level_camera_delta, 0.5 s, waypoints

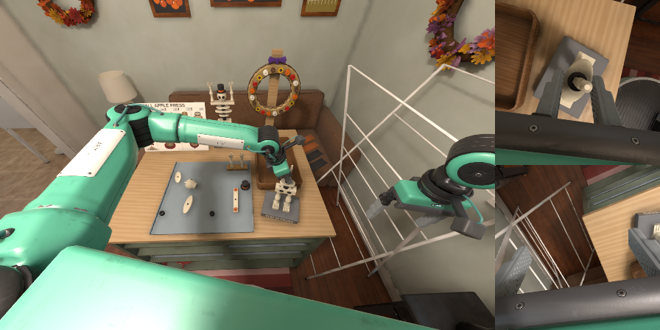R 379 402 188, 0 100 0, -98 0 19, 110. L 155 498 398, 46 89 4, 8 1 -100, 30. Base. Head 11 47. Camera 747, 0 73 68, 100 0 0

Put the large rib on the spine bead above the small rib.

R499500500500500500500 L420480500499524500500 B500500500 E500500
